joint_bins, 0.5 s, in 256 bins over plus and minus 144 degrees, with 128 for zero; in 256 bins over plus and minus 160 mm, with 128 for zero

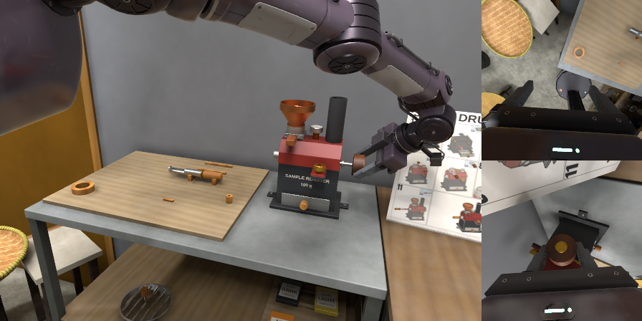R joints 61 63 -94 20 -45 69 -17, 494 -626 129, 54 50 -68, -84 22 -50, 55. L joints 138 40 -130 109 -73 31 151, 462 211 352, 0 0 -100, 0 -100 0, 110. Torso joints 836. Base. Camera -313 -365 439, 93 5 -36, 6 -100 2

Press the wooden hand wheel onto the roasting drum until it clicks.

127 129 132 131 125 125 125 104 128 128 128 128 128 128 128 255 128 128 128 128
